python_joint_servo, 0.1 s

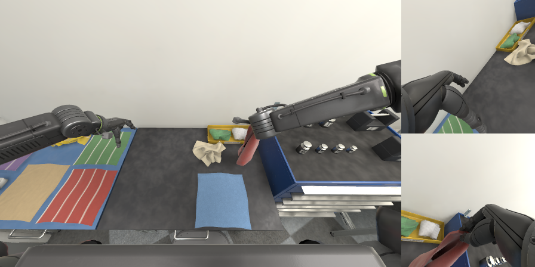R joints 127 37 -144 129 43 -78 131, 511 -232 1132, 27 -15 -95, 82 -47 31, 0, tips 13 30 105, 22 40 105, 7 41 106, -9 36 47, -18 35 43. L joints 100 80 -111 120 66 -47 34, 480 311 1092, 0 0 -100, -97 26 0, 81, tips 13 10 103, 20 -89 104, 5 -89 105, -8 -34 56, -17 -33 50. Torso joints 862. Base. Head 0 50. Camera 131 1 1527, 64 0 -77, 0 -100 0
right.servo_j([2.212, 0.644, -2.520, 2.246, 0.753, -1.360, 2.287])
right.gripper.move(0.000)
right.move_thumb(0.013, 0.030, 0.105)
right.move_index(0.022, 0.040, 0.105)
right.move_middle(0.007, 0.041, 0.106)
right.move_ring(-0.009, 0.036, 0.047)
right.move_little(-0.018, 0.035, 0.043)
left.servo_j([1.739, 1.405, -1.931, 2.096, 1.148, -0.818, 0.596])
left.gripper.move(0.081)
left.move_thumb(0.013, 0.010, 0.103)
left.move_index(0.020, -0.089, 0.104)
left.move_middle(0.005, -0.089, 0.105)
left.move_ring(-0.008, -0.034, 0.056)
left.move_little(-0.017, -0.033, 0.050)
torso.move(0.862)
base.move(0.000, 0.000, 0.000)
head.move(-0.001, 0.874)

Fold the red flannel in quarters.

right.move_thumb(0.014, 0.049, 0.098)
right.move_index(0.017, 0.031, 0.100)
right.move_middle(0.004, 0.032, 0.101)
left.move_thumb(0.013, 0.011, 0.103)
head.move(0.001, 0.874)
